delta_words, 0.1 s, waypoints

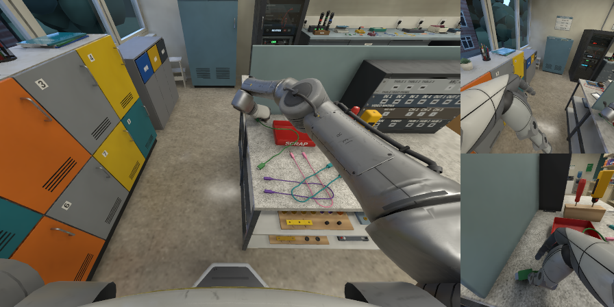R 169 508 729, 4 83 55, 100 1 -9, 18, tips 15 27 134, 16 75 135, 7 46 79, -11 43 71. L -419 42 283, 56 77 32, 50 0 -87, 74, tips 9 10 133, 17 -112 134, 6 -47 80, -11 -43 72. Base. Head 0 48. Camera 1410, 0 74 67, 100 0 0

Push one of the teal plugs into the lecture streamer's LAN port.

R right 26 up 71 near 49 ccw 8 open 1t500500500i500499500m500501501r500500500 L left 1 tipaway 0 open 1t500500500i500500501m500500501r500500500 B500499500 E500499
